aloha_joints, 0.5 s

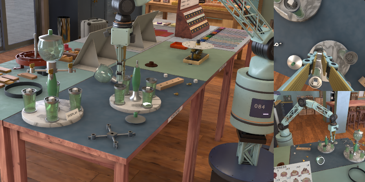R joints 58 45 72 0 63 35, 531 -787 163, 0 0 -100, -100 5 0, 17. Torso joints 18. Camera 2210 -547 738, -93 -9 -36, -11 99 5
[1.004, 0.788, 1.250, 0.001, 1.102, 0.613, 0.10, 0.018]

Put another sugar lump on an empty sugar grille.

[1.005, 0.803, 1.271, 0.007, 1.064, 0.608, 0.09, 0.018]
